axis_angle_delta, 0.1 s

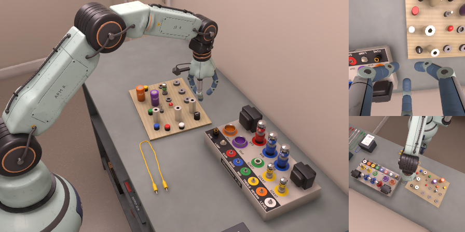R 608 98 171, 1 1 -100, 65 76 1, 34, tips 0 -25 147, 22 13 146, -21 12 147. Base. Camera 84 -777 951, 32 68 -66, 89 -46 -4

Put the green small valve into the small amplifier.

position: -0.6 5.3 -0.1; rotation: 0.26 0.19 0.95 0.9; gripper: 3.4; thumb: 0.0 0.0 0.0; index: -0.1 -0.1 0.0; middle: 0.0 0.0 0.0
